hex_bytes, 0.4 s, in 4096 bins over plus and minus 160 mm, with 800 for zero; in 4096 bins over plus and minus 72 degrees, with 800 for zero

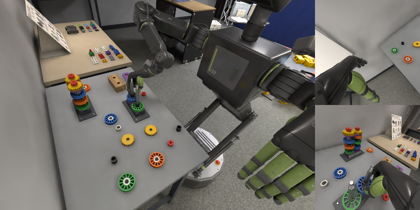R -87 475 541, -22 91 -35, -86 -1 52, 9, tips 15 29 124, 15 62 125, 7 43 68, -10 40 60, -20 38 54. L 221 256 120, 0 100 0, 85 0 53, 96, tips 15 12 123, 21 -106 124, 4 -106 125, -13 -107 122, -28 -104 102. Base. Camera 565, 5 71 70, 100 -7 0

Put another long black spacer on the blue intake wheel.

7FE8047FC800800800F0C7FA7A58157F285B81C8008008008008008008008008007FF8047FE800800800000800800800800800800800800800800800800800800800800800800
